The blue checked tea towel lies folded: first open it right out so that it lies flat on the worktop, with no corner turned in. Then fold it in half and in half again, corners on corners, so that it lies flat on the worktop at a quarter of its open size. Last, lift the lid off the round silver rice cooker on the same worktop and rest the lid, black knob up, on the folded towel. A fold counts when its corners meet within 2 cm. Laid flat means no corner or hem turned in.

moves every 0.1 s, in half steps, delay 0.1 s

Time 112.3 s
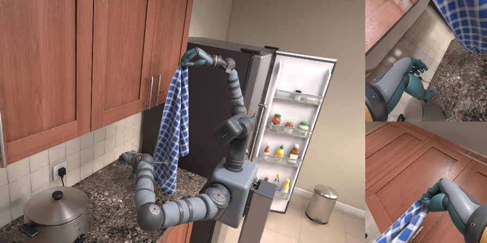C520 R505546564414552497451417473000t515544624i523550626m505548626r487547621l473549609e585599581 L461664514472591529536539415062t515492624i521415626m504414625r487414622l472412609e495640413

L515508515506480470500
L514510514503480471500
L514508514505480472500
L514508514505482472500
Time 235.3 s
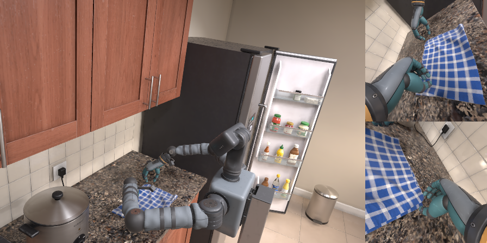C520 R481732602496600500402496479032t515523624i521570625m504570625r487570622l473573609e569666602 L467724533500600505504505400008t515465625i521441625m504442625r487441622l472439609e482671442

R510502498500536500500e498474499 Le500504506
R509502495500536500500 Le498492504
R506502492500536500500
R507502494498536499500
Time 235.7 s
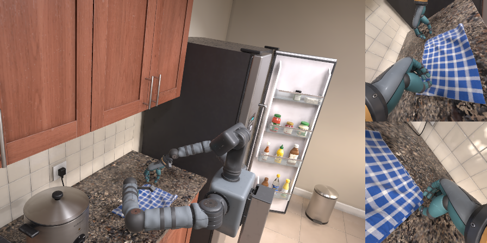C520 R482732601496600501400496505032t515523624i521570625m504570625r487570622l473573609e571660603 L467724533500600504504504400008t515465625i521441625m504442625r487441622l472439609e482670442

R506502496498536499500
R506502496500536500500
R506502496502532501500
R505502498499520502500
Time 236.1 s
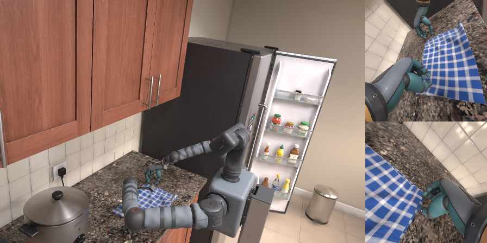C520 R484733601497600502406497534032t515523624i521570625m504570625r487570622l473573609e570660602 L467724533500600504504504400008t515465625i521441625m504442625r487441622l472439609e482669442

R503500497
R503498499500502500500
R501498498
hold
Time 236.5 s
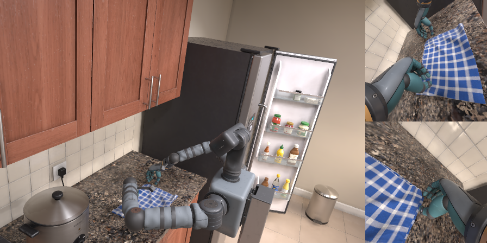C520 R484733601496600501408496540032t515523624i521570625m504570625r487570622l473573609e571661602 L467724533500600504504504400008t515465625i521441625m504442625r487441622l472439609e482669442

hold
hold
R514508493501504503500
R522516490503508503500
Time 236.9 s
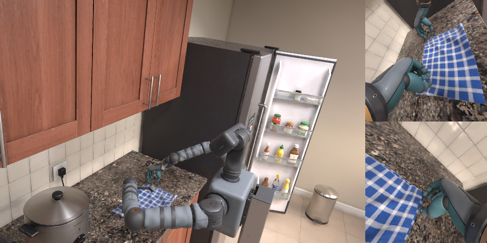C520 R484734600496600502409495541032t515523624i521570625m504570625r487570622l473573609e571661603 L466724533500600504504504400008t515465625i521441625m504442625r487441622l472439609e482669442

R524518490501510503500e502506501
R518516492501508503500
R510516496
R504516495
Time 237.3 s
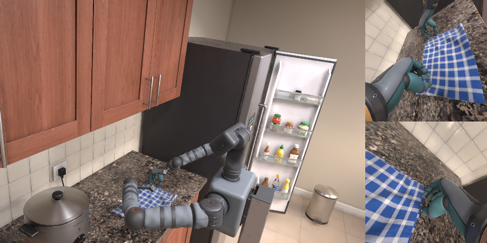C520 R488738599494600503411493546032t515523624i521570625m504570625r487570622l473573609e573663603 L467724533500600504504504400008t515465625i521441625m504442625r487441622l472439609e482669442

R502514496
R501512498
R503512497
R503512499
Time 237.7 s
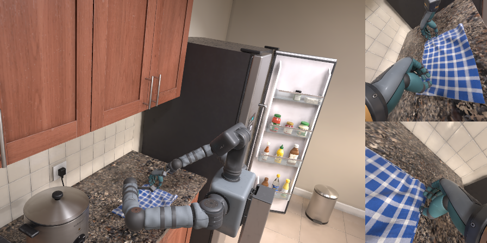C520 R488739599494600503411493546032t514523624i521570625m504570625r487570622l473573609e572664603 L467724533500600504504504400008t515465625i521441625m504442625r487441622l472439609e482669442

hold
hold
R505512498t502502500i500498500m500497500r500497500l500497500
R507512499t501505500i500496500m500495500r500495500l500495500
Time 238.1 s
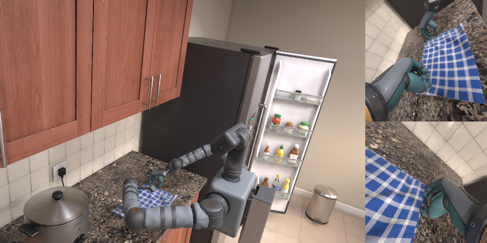C520 R488739599494600503411493546031t514523624i521570625m504569625r487570622l473572609e572664603 L467724533500600504504504400008t515465625i521441625m504442625r487441622l472439609e482669443

R508512497m500495500r500495500l500495500
R510512498i500496500m500495500r500495500l500495500
Rt501504500i500496500m500495500r500495500l500495500
R507512499i500496500m500495500r500495500l500495500
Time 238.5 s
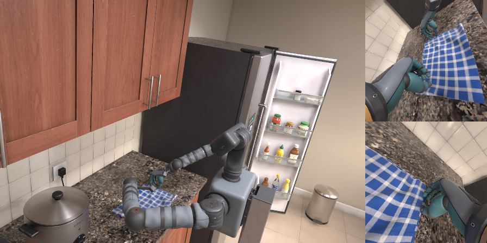C520 R488739599494600503411493546023t514526624i521565625m504563625r487564622l473566609e572664603 L467724533500600504504504400008t515465625i521441625m504442625r487441622l472439609e482669443

R509512499t501504500i500496500m500495500r500495500l500495500
R509512499i500496500m500495500r500495500l500496500
R509512499t501504501i500496500m500494500r500495500l500496500
R510512498i500495500m500494500r500494500l500495500
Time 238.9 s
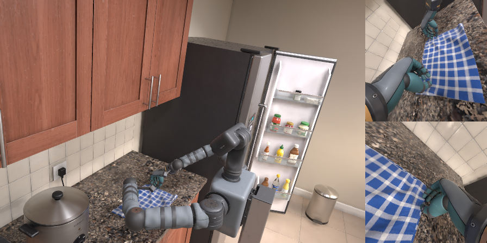C520 R489739598494600503411493546015t514529624i521561625m504557626r487558622l473560609e573664603 L467724533500600504504504400008t515465625i521441625m504442625r487441622l472439609e482669443

Rt501504500i500495500m500494499r500494500
R507512499t501506500i500495500m500494500r500494500l500495500
R507512499t501506500i500494500m500495500r500494500l500495500
Rt501503500i500494500m500496500l500495500
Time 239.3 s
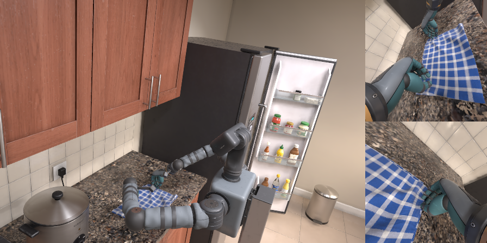C520 R490739598494600503411493546005t514533625i521556626m504550626r487550622l473555609e573664603 L467724533500600504504504400008t515465625i521441625m504442625r487441622l472439609e482669443

Rt501500500i500493499l500495500
R504510500t501502500
R504504500t503517495i499491496m501496498
R503496497t505532487i498485493m501492496
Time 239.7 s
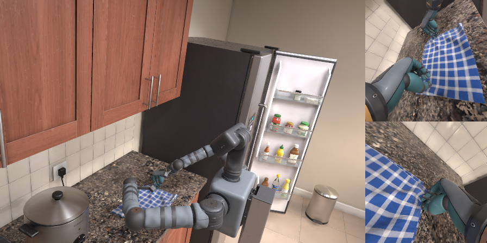C520 R490739598494600503411493546000t514537624i521548625m504546625r487547622l473549609e574664603 L467724533500600504504504400008t515465625i521441625m504442625r487441622l472439609e482669443

R501482492t506539479i498481490m501489494
R498470484m501490494
R493466475
R489466469i498478489
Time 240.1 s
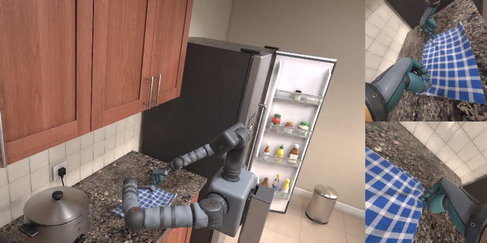C520 R489735596494600503411493546000t514545622i521549625m505546625r487547622l473549609e574663603 L466724533500600504504504400008t515465625i521441625m504442625r487441622l472439609e482669443

R487472464
R486478466
R492486477
Rt505526486i498483491m500495495r500504500l500504500
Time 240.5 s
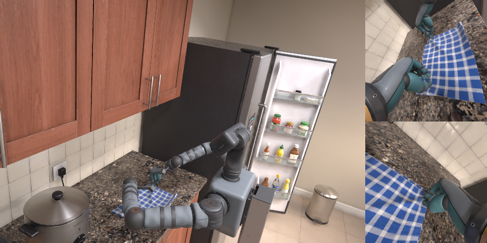C520 R486729589494600503411493546000t514545622i521549625m505546625r487547622l473549609e571661602 L466724533500600504504504400008t515465625i521441625m504442625r487441622l472439609e482669442

hold
Rt505524487i498485492m500496495
R501500503500498500500t504520489i498487494m500496497
R498500516500488500500t503510494i499495497m500502499r500505500l499505501e500494500
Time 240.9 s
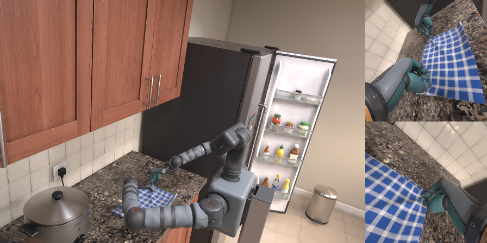C520 R486729589494600503411493545000t514546621i522550625m504549624r487551622l473553609e570660602 L467724533500600504504504400008t515465625i521441625m504442625r487441622l472439609e482669442

R497500533499474497500t501490500i500510500m499509500r501508500l499512501e510488502 Le500508504
R496498542499468497500t500477502i502519501m498519502r500518500l498516500e510492502
R496496542500468500500t500476503m499515502r500515500l500510499e508496501
R495498537502468501500t500484502i500513501m500513501r500509500l501507499e498494499
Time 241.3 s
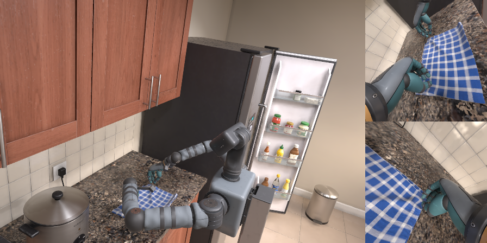C520 R485729596495600501404495528015t514533622i523563626m502562625r487564622l471566610e573659603 L467724533500600504504504400008t515465625i521441625m504442625r487441622l472439609e482670442

R495502533502468501500m501506500r500504500l501505500e490500498
R494504526500468500500i498502500e488506497
R496508520500468500500t500500501m501501500e490520498 L502500496
R496506520502468501500e486528498
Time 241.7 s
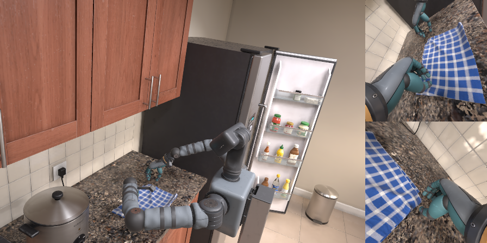C520 R483730604495600500400495502034t514522624i522571626m503571626r487570622l472572609e572660603 L467724533500600504504504400008t515465625i521441625m504442625r487441622l472439609e482670442

R497508518502468501500
R496508516500466500500t501502500i500499499
R498508514500468500500t501501500
R499504508501480503500
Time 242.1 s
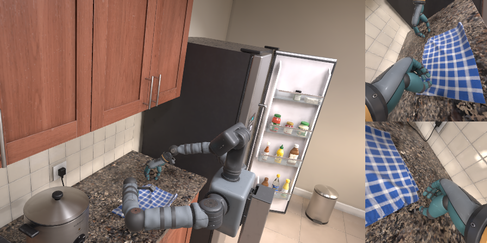C520 R482732609495600499402495481032t515523624i521570626m504570626r487570622l472572609e570665602 L467724533500600504504504400008t515465625i521441625m504442625r487441622l472439609e482670442

hold
hold
hold
hold
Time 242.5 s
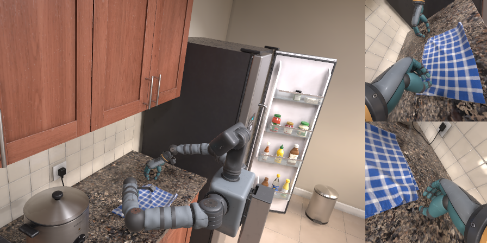C520 R482732610494600499403494475032t515523624i521570625m504570626r487570622l472572609e569668602 L467724533500600504504504400008t515465625i521441625m504442625r487441622l472439609e482670442

hold
R502498496
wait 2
R492496482501508492500t500496500i500504500m500504500r500505500l500505500
R484496470502514486500
R483498469503512488500
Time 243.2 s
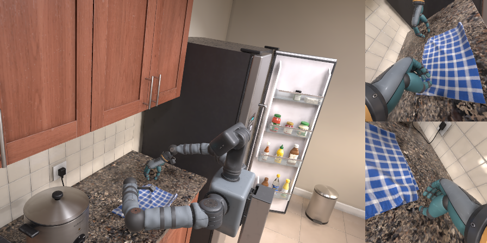C520 R481732609497600499403496477034t515523624i521571625m504571626r487572622l472573610e568667602 L467724533500600504504504400008t515465625i521441625m504442625r487441622l472439609e482670442

R489502474503510493500
R495504481
R498506484
R499508487
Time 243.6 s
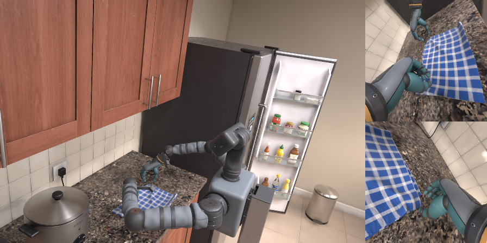C520 R478733603503600501401503485040t515519624i521574625m504574626r487575622l472577610e563664600 L466724533500600504504504400008t515465625i521441625m504442625r487441622l472439609e482670442

R499510487
hold
hold
hold
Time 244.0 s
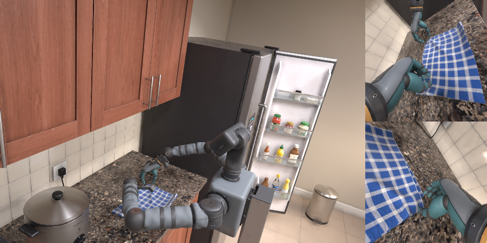C520 R478735601503600501401503485040t515519624i521574625m504574626r487575622l472577610e563664600 L466724533500600504504504400008t515465625i521441625m504442625r487441622l472439609e482670442

R503508497
R502516496e487510495
R501518498e483506493
R503514499e487506495
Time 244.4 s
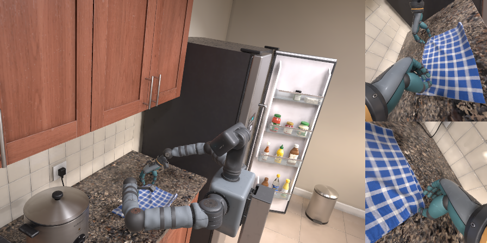C520 R478737601503600501401503484040t515519624i521574625m504574626r487575622l472577609e561665599 L467724533500600504504504400008t515465625i521441625m504442625r487441622l472439609e482670442

R502510496e495512496
R504510495500498500500e491512496
R503504497e491508496
Ri500501500
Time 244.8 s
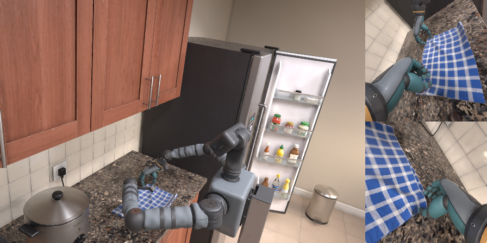C520 R477739601502600501401502484040t515519624i521574625m504574626r487575622l472577609e561666599 L467724533500600504504504400008t515465625i521441625m504442625r487441622l472439609e482670442

hold
hold
R504502500500510500500t500503500i500498500m500496499r500496500l500498500
R506502502500520500500t500505500i500496500m500495499r500494500l500496500
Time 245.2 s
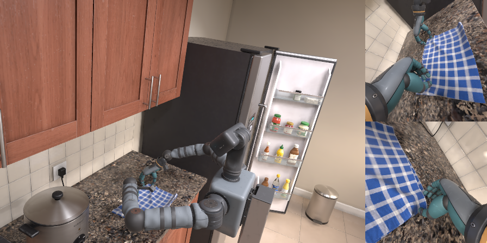C520 R477739601503600501401503484040t515519624i521574625m504574626r487575622l472577609e561666599 L467724533500600504504504400008t515465625i521441625m504442625r487441622l472439609e482670442

R507502505500524500500m500495500
R507502505501524498500t500501500i500501500m500501500r500496500l500495500
R506504502501516498500t501515497i499493499m500497499r500496500l500494500
Rt502528491i499486497m500493498r500496500
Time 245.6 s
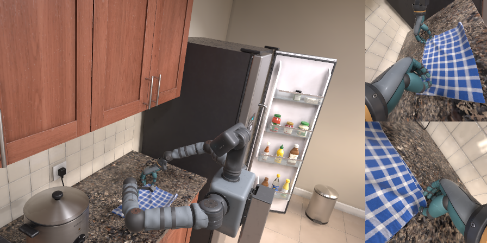C520 R478739603503600500400503501033t515523624i521571625m504570625r487569622l472572610e561662599 L467724533500600504504504400008t515465625i521441625m504442625r487441622l472439609e482670442

R505502498500502500500t503531489i499484496m501491498
Rt502517494i500490497m500493499r500496500l500496500
Rt500500501i500497500r500495500l500495500
Rt499495503i500498500m500499500r500495500l500495500
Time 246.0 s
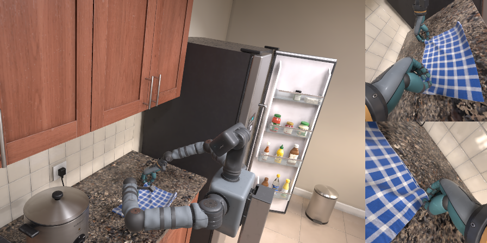C520 R478740603503600500400503503000t517546618i521560623m504562623r487565622l473567610e561662599 L466724533500600504504504400008t515465625i521441625m504442625r487441622l472439609e482670442

Rt499493504i500499501m500499501r500496500l500496500
Rt499494503r500497500l500497500
Rt500495502i500501501l500497500
Rt500496502r500498500
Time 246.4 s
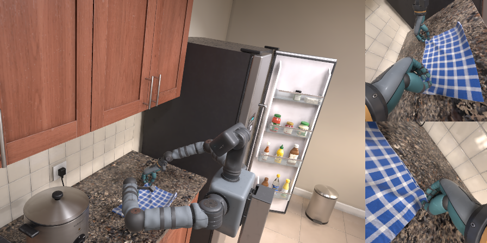C520 R478740603503600500400503503006t516539622i521560624m504561625r487559622l473560610e561662599 L467724533500600504504504400008t515465625i521441625m504442625r487441622l472439609e482670442

Rt500495502l500498500
Rr500498500
Rt500496501
hold
R503500497t500495501i500502501m500501501r500501500l500501500
R503496497t500491501i500507501m500506501r500508500l499508500
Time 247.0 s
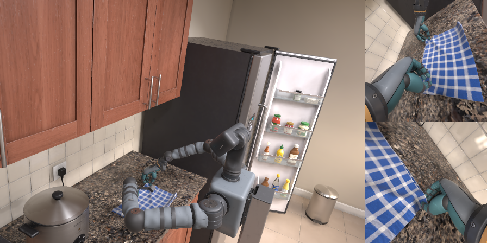C520 R478740603503600500400503503009t515536623i521560625m504561625r487556622l473559610e561662599 L466724533500600504504504400008t515465625i521441625m504442625r487441622l472439609e482670442

R502494496t500486502i500511501m500510501r500515500l500513500
R497494497t500487501i500511500m500510500r500512499
R493492497r500510500l500510500
R493494497
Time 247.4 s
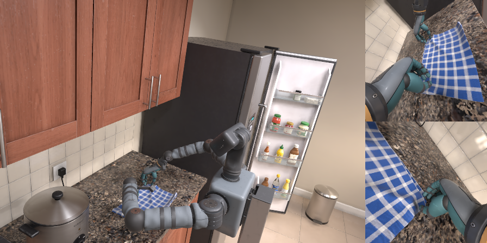C520 R478739603503600500400503503034t515523625i521571625m504571626r487570621l473571610e561662599 L467724533500600504504504400008t515465625i521441625m504442625r487441622l472439609e482670442

R493492497m500501500
R494488498
R499482502
R504478506
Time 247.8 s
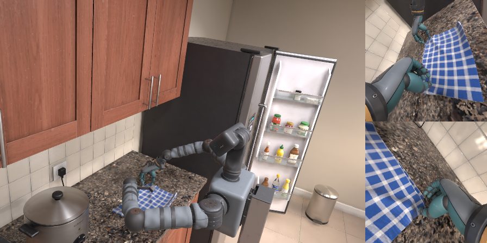C520 R476737603503600500400503503038t515520624i521573625m504573625r487574622l472576610e560662598 L467724533500600504504504400008t515465625i521441625m504442625r487441622l472439609e482670442

R509474510
R514474514
R515480515499494502500
R516488513500482504500
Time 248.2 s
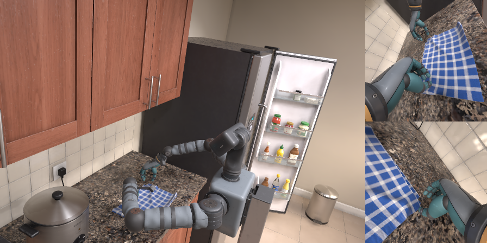C520 R477732606503600500400503502038t515520624i521573625m504573625r487574622l472576610e563660600 L467724533500600504504504400008t515465625i521441625m504442625r487441622l472439609e482670442

R519496512500474504500
R519498512500472504500
R514498508500478504500
hold
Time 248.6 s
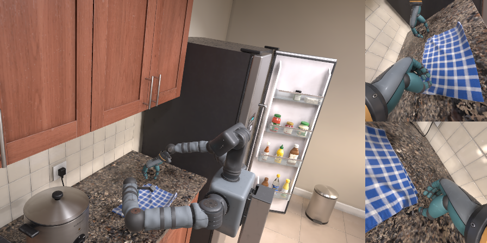C520 R480731609500600500401500486038t515520624i521573625m504573625r487574622l472576610e566664601 L467724533500600504504504400008t515465625i521441625m504442625r487441622l472439609e482670442

hold
R500500494502500496500 L500500500
R496502483504500486500t500494500i500506500m500506500r500506500l500506500 L488510508
R494504472506500476500t500490500i500510500m500510500r500510500l500510500 L474520520
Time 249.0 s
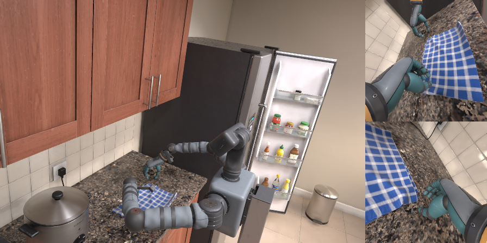C520 R481731610500600500402500482038t515520624i521573625m504573625r487574622l472576610e566665601 L466724533500600504504504400008t515465625i521441625m504442625r487441622l472439609e482670443

R493504469504500474500 L468526524
R494504474506500476500t500495500 L468526524
R499504482504500486500e465492481 L470522524
R504504491 L470522524
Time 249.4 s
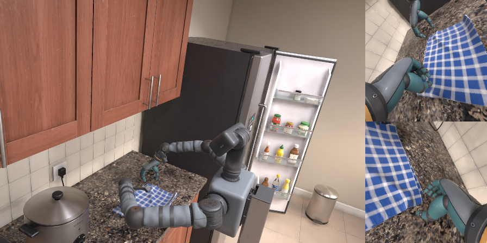C520 R480733604519598504404520482057t515511625i521583625m504583625r487583622l472586610e556662597 L459730539500600504504504400008t515465625i521441625m504442625r487441622l472439609e482674453

R505506498 L476522522
R503510497 L482522516
R502508496 L488516508
R502508494 L496516498
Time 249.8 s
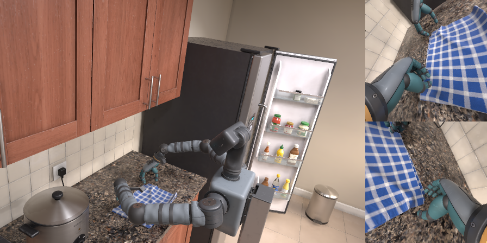C520 R480734604520598504404520482057t515511625i521583625m504583625r487584622l472586610e556662596 L454734544500600504504504400008t515465625i521441625m504442625r487441622l472439609e482677459

R502508494 L502514496
R502510496 L503512497
R503512497 L503512497
R503512497 L503512497
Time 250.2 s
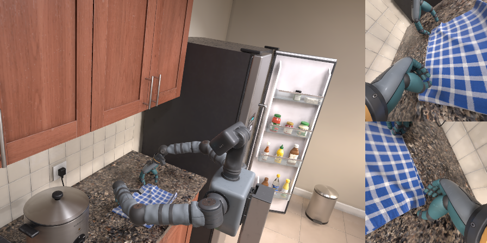C520 R480737604520598504404520482057t515511625i521583625m504583625r487584622l472586610e555664596 L453738544500600504504504400008t515465625i521441625m504442625r487441622l472439609e483679460

hold
R503502497501500498500
hold
Lm500499501
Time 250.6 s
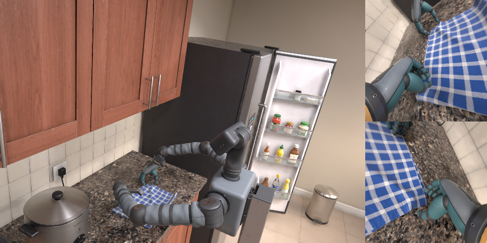C520 R480738604520598504404520482057t515511625i521582625m504583625r487584622l472586610e555664596 L453739544500600505504505400008t515465625i521442625m504442625r487441622l472439609e483680461

L502504496
L500504494
Ri501501501 L498502488
L495504485t499500499
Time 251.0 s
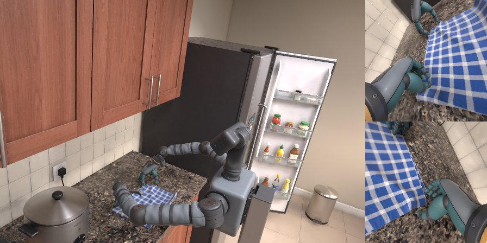C520 R480738604520598504404520482057t515510625i521582625m504583625r487584622l472586610e555664596 L453739543500600505504505400008t515465625i521442625m504441625r487441622l472439609e483680460

L495504485
L495504485
Ri500502500 L495504485
L494504484
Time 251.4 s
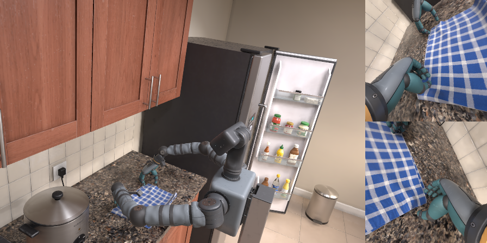C520 R480738604519598504404520482057t515510625i521582626m504583625r487584622l472586610e555664596 L452739542500600505504505400008t515465624i521441625m504441626r487441622l472439609e483680460

L495504485t500500501
L496504488
hold
Lm501501500
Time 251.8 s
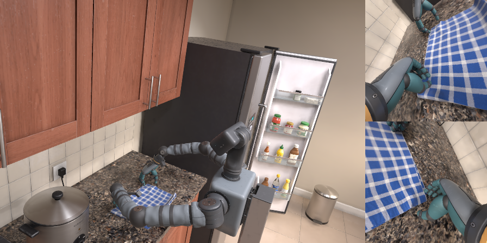C520 R480738604519598504404520482057t515510625i521582626m504583625r487584622l472586610e555664596 L451739541500600505504505400008t515464624i521441625m504440626r487441622l472439609e483680459

Ri500502499 Lt500501501
L501504492t500502500
L498504488m500502499
Ri499502500 L497504486
L496502483
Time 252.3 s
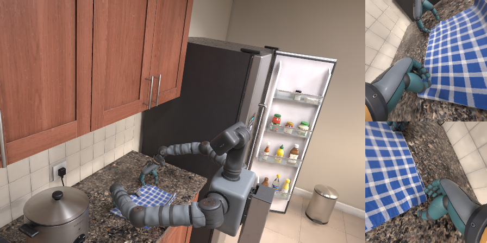C520 R480738604520598504404520482057t515510625i521583625m504583625r487584622l472586610e555664596 L450739540500600505504505400008t515464624i521442625m505441625r487441622l472439609e483680458

L496502483m499502500
Ri500502501 L495502485t499502501
L497502486
L498502488
